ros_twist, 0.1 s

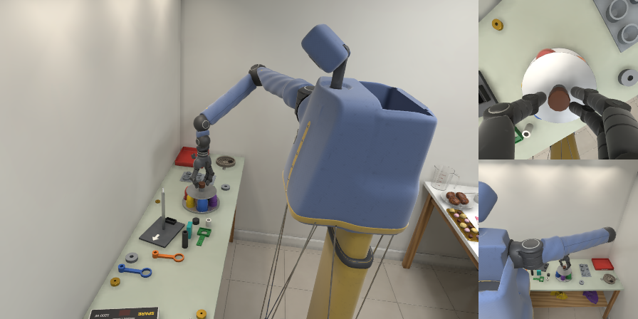R 554 -528 918, 0 0 -100, -70 -71 0, 42, tips 0 -33 177, 15 32 178, -15 31 178. Base. Camera 406 1218 1979, -3 -89 -46, -100 -1 8

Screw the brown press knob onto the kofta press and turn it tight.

twist: {linear: {x: 0.000, y: 0.000, z: 0.000}, angular: {x: 0.00, y: 0.00, z: 0.00}}
gripper: {position: 0.043}
thumb: {thumb_x: 0.000, thumb_y: 0.000, thumb_z: 0.000}
index: {index_x: 0.000, index_y: 0.000, index_z: 0.000}
middle: {middle_x: 0.000, middle_y: 0.000, middle_z: 0.000}
cmd_vel: {linear: {x: 0.000, y: 0.000}, angular: {z: 0.00}}
